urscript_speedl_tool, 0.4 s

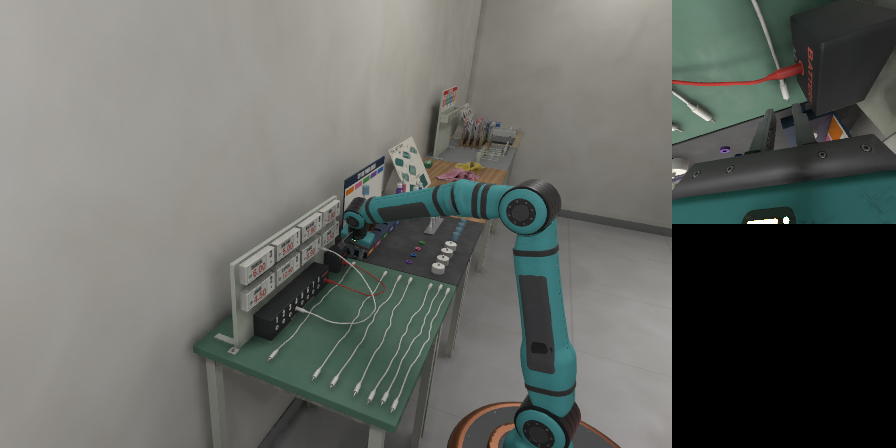R 110 740 1455, 4 90 44, -90 -15 40, 24. Base. Camera 795, 2 39 92, 100 -5 0

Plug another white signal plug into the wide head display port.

speedl(in_tool([0.027, 0.011, 0.058, 0.09, 0.14, -0.05]), a=5)
rq_move(217)
set_base([0.000, 0.000, 0.000])
